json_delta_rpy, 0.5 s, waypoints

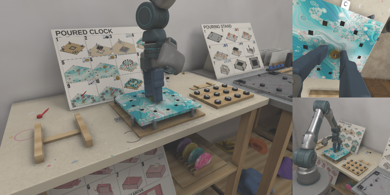R 571 40 41, -11 5 -99, -91 41 12, 39. Base. Camera 253 497 280, 57 -72 -39, -79 -62 -2

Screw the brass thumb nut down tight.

{"arm": {"position": {"x": 2.6, "y": -17.4, "z": 0.4}, "rotation": {"roll": 0.1, "pitch": 0.2, "yaw": 65.7}}, "base": {"forward": -0.1, "left": -0.2, "turn_left": 0.0}}
